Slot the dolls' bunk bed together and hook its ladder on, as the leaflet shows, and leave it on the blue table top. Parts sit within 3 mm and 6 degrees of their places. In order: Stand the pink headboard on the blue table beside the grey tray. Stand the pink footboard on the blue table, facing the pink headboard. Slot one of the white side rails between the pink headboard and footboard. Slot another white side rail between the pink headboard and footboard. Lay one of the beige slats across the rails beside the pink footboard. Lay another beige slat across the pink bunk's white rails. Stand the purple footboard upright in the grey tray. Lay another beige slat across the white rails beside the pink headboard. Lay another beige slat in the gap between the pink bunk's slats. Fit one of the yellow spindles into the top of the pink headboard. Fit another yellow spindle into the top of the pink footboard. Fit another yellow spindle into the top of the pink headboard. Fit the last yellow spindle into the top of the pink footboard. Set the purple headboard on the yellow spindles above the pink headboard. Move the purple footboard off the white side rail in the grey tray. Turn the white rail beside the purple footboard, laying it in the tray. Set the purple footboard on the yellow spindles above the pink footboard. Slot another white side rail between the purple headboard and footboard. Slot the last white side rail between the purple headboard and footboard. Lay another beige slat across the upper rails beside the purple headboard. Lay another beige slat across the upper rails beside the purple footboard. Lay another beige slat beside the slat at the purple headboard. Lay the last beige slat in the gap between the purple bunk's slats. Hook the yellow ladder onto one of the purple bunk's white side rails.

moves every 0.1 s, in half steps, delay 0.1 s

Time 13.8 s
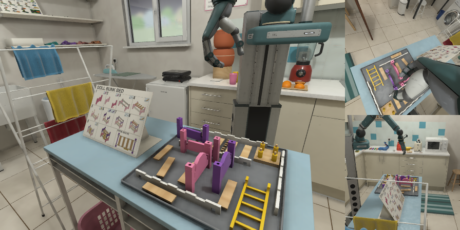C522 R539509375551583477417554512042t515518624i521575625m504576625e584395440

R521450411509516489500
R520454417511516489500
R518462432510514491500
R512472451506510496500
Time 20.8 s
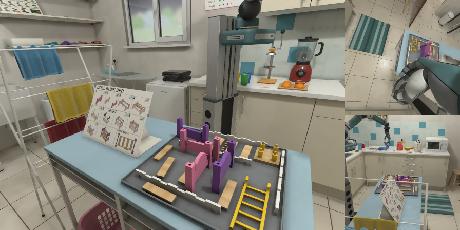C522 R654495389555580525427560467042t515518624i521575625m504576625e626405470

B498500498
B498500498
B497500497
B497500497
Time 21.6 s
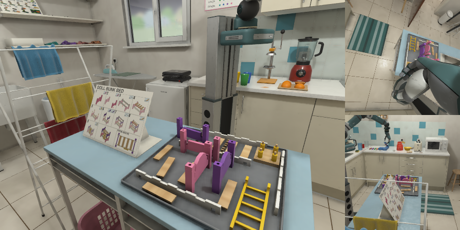C522 R650495390555580524427560468042t515518624i521575625m504576625e623405471

B496500496
B495500496
B495500496
B495500495
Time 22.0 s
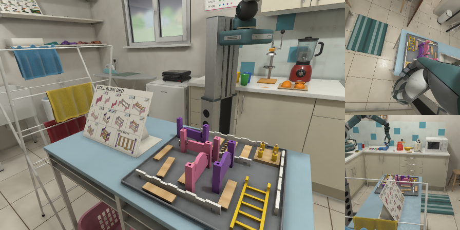C522 R648495391555580524427560469042t515518624i521575625m504576625e622405472

B495500495
B495500495
B495500495
B495500495
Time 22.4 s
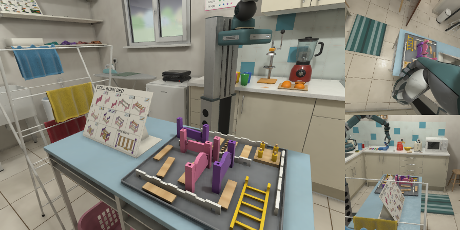C522 R644495392556580523426560470042t515518624i521575625m504576625e620405474

B501500501
hold
hold
hold
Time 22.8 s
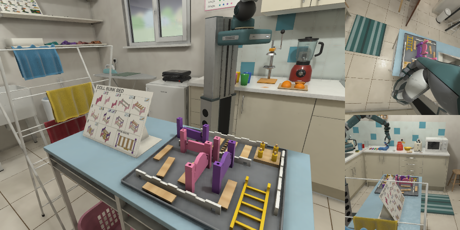C522 R644495391556580523426560470042t515518624i521575625m504576625e619405474

hold
hold
hold
hold
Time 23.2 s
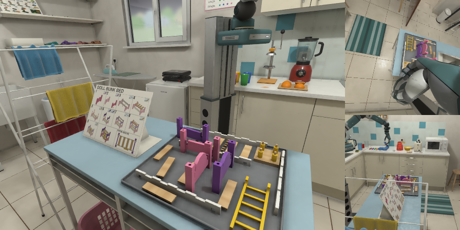C522 R644495392556580523426560470042t515518624i521575625m504576625e619405474

hold
hold
hold
hold
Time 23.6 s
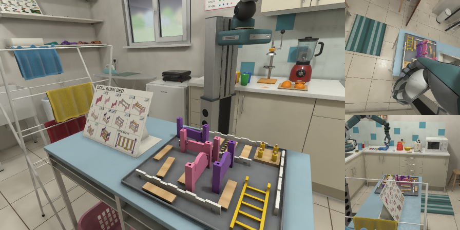C522 R644495392556580523426560470042t515518624i521575625m504576625e619405474

hold
hold
hold
hold
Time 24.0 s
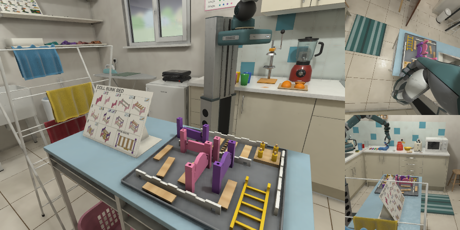C522 R644495392556580523426560470042t515518624i521575625m504576625e619405474

B502500502
B504500504
B505500505
B505500505
B500500501
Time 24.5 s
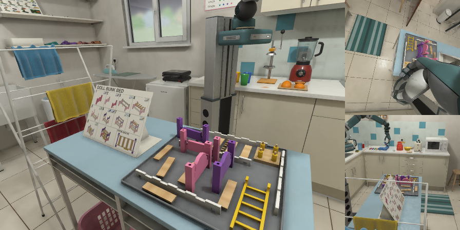C522 R646495391555580523426560469042t515518624i521575625m504576625e621405473

B507500507
B524500522
R506502496 B540501538
B544502544
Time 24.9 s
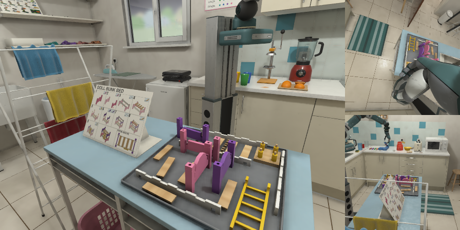C522 R652494390555580524428560467042t515518624i521575625m504576625e626405470

B541502540
B529501528
B513500511
R490496502 B502500498
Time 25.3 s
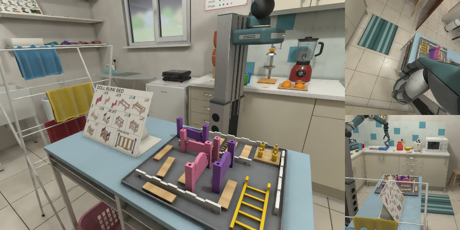C522 R684495382551580532432560458042t515518624i521575625m504576625e646405459

B499500490
R498500499 B499500485
B499500480
R500500500 B499500474
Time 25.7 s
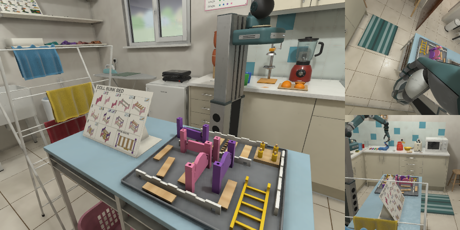C522 R679495381552580530431560460042t515518624i521575625m504576625e644406459

B499500469
B498500464
R498500499 B498500459
B498500454
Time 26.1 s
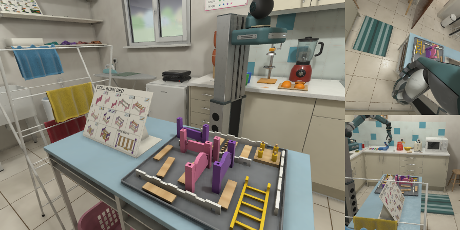C522 R665495376555580525428560466042t515518624i521575625m504576625e637405457

R498500499 B498500450
B498500445
B498500441
B498500437
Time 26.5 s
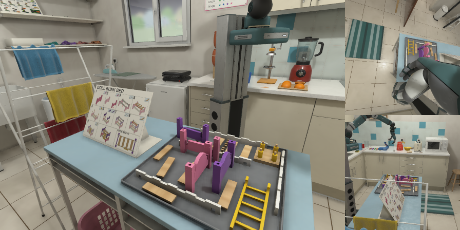C522 R640495370558580517423560478042t515518624i521575625m504576625e624406455

B497500433
R498500499 B497500430
B497500428
B497500425
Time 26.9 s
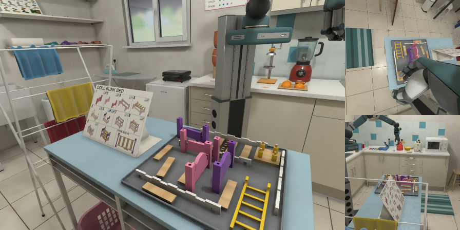C522 R605495369560580505420560494042t515518624i521575625m504576625e607406455

B497500421
B497500420
B497500418
R499498502 B497500416
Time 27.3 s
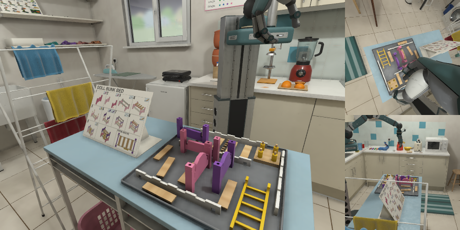C522 R566495376559580490421560513042t515518624i521575625m504576625e588406460

B496500416
B496500415
B497500414
B497500414
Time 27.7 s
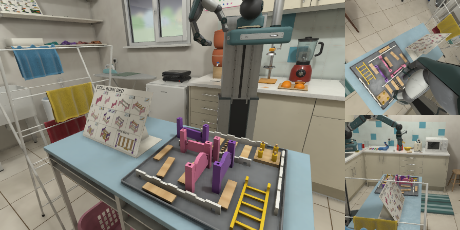C522 R527495395555580476427560533042t515518624i521575625m504576625e569406470

B496500416
B496500417
B497500418
B497500419
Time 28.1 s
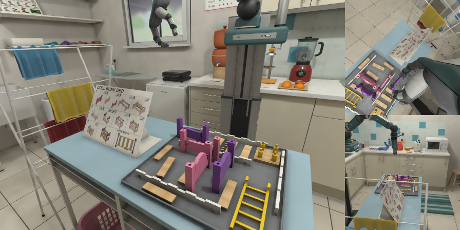C522 R493495423547580462438560550042t515518624i521575625m504576625e554406484

B497500421
B497500424
R502500501 B497500427
B497500430
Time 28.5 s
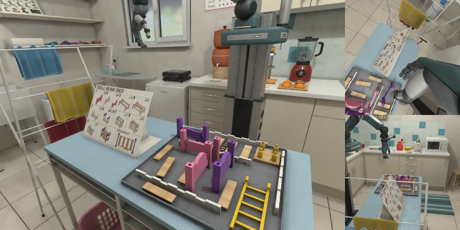C522 R469495456537580452452560564042t515518624i521575625m504576625e543406501

B497500433
B497500437
B497500441
B498500446
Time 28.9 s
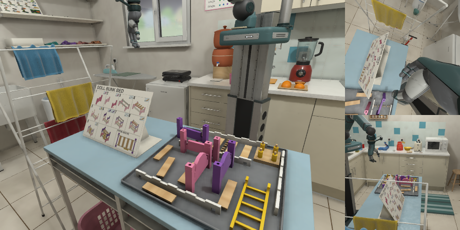C522 R455495492525580445468560573042t515518624i521575625m504576625e536405521

R501500498 B498500450
B498500455
B498500460
B499500465
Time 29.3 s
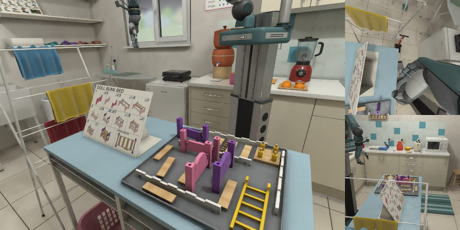C522 R450495516516580442479560577042t515518624i521575625m504576625e535406532

R501500498 B499500470
B499500475
B499500481
B499500487
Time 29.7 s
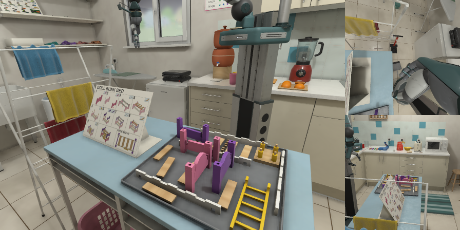C522 R449495530511580441485560578042t515518624i521575625m504576625e535405537

R501498498 B499500493
hold
hold
R512500477500496500500
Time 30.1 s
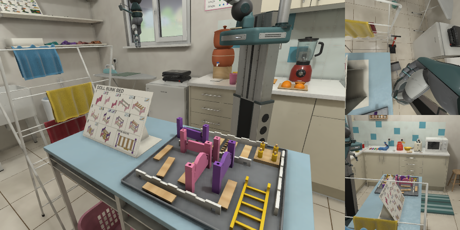C522 R449495534510580441487560579042t515518624i521575625m504576625e535405539

R525500452500492500500
R537500429500486500500
R543498414500484500500
R546500407500482500500
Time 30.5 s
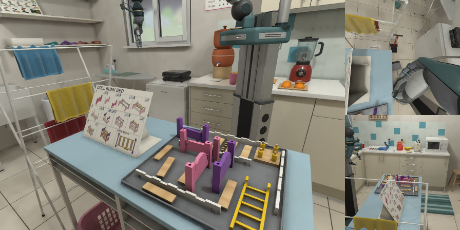C522 R454495524513580441482560578042t515518624i521575625m504576625e538402535

R546500407500480500500
R546500407500480500500
R546500407501480498500
R547500405501480498500
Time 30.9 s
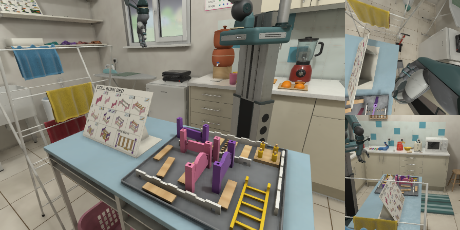C522 R466495501522580444470560574042t515518624i521575625m504576625e545396525

R546498407500480500500
R546498407500478500500
R548500407500478500500
R546500407500478500500
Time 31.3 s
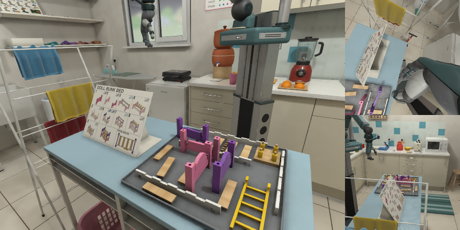C522 R477495480532580449458560568042t515518624i521575625m504576625e550394516

R547500405500478500500
R547500405500478500500
R547500405500478500500
R546500407500480500500
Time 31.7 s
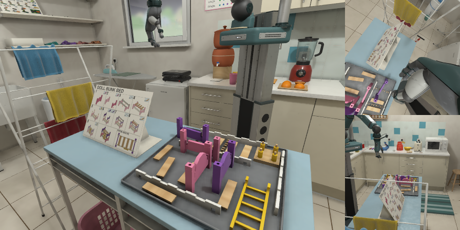C522 R486495462539580454449560561042t515518624i521575625m504576625e552395509

R547500405500480500500
R545498404500480500500
R546500407500480500500
R544500412500480500500
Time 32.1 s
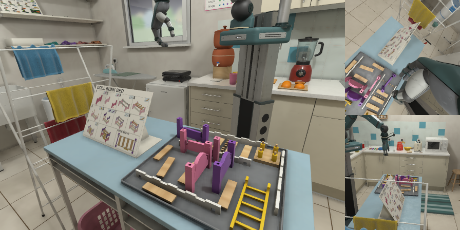C522 R497495441546580461440560552042t515518624i521575625m504576625e555398500

R540500421500484500500
R530500439499488502500
R521500461499492502500
R510498482500496500500
